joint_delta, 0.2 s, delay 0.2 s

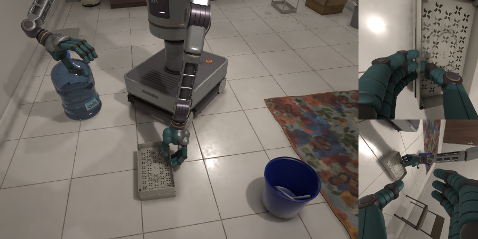R joints 56 97 55 62 -35 73 -123, 627 -146 560, -21 86 -46, -23 42 88, 83, tips 0 -57 232, 37 55 234, 0 54 235, -37 55 235. L joints 42 115 -3 41 -3 -1 95, 589 373 80, 28 -3 -96, 67 -71 22, 0, tips 0 14 231, 37 -10 231, 0 -11 232, -37 -13 232. Torso joints 14. Camera 1332 999 1291, -59 -44 -68, -58 81 -2

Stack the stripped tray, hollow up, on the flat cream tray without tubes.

R500501500499500501500501t500500500i500500500m500500500r500500500 L503505503494498498498500t500485492i500512495m500513494r500513494
